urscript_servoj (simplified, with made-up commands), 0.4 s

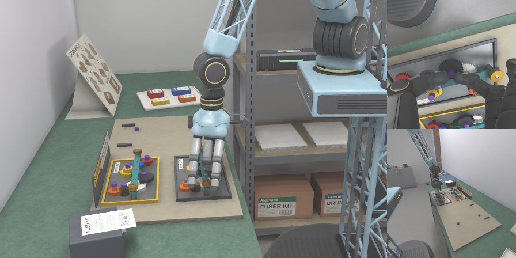R joints -52 33 -14 126 25 22 -63, 458 340 52, 1 3 -100, 18 98 3, 7, tips 0 -18 158, 30 110 168, 0 13 161, -30 109 169. Torso joints 522. Base. Camera 407 1512 639, 8 -92 -37, -100 -7 -3
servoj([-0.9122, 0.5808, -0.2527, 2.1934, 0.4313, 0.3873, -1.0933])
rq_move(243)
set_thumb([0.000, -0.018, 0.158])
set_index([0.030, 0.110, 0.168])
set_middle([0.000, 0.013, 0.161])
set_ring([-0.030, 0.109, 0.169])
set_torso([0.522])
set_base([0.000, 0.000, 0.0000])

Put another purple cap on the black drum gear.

servoj([-0.9135, 0.5798, -0.2539, 2.1931, 0.4305, 0.3885, -1.0923])
rq_move(247)
set_thumb([0.000, -0.017, 0.158])
set_index([0.030, 0.109, 0.168])
set_middle([0.000, 0.012, 0.161])
set_ring([-0.030, 0.109, 0.168])
set_base([0.000, 0.000, -0.0001])
